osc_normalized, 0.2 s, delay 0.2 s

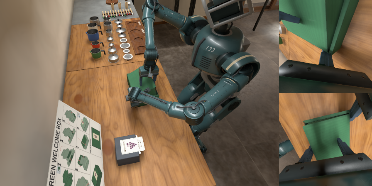R 414 -67 899, 8 -2 -100, 100 -5 8, 75. L 530 -20 838, -3 -57 -82, 6 82 -58, 0. Base. Camera 692 709 1685, -19 -66 -73, -95 30 -2

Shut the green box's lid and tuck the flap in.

[-0.048, 0.004, -0.019, 0.006, 0.094, 0.001, -0.35, 0.066, 0.022, 0.025, 0.000, 0.000, 0.000, 1.00, 0.000, 0.000, 0.000]
